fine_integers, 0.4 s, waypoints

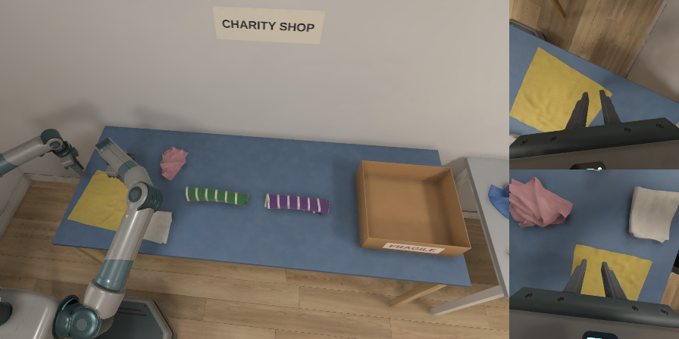R 699 -104 941, 0 0 -100, -100 6 0, 36. L 730 153 933, 1 0 -100, 84 54 1, 27. Base. Camera 3 -807 2245, 53 7 -85, 10 -99 -2
69892,-10376,94117,21451,-22877,-7,3576,73027,15261,93340,15051,27531,76,2700,0,0,0

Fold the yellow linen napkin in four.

66032,-9628,94589,21091,-23289,16,3576,69229,14943,94180,19911,24315,10,3100,4,0,0
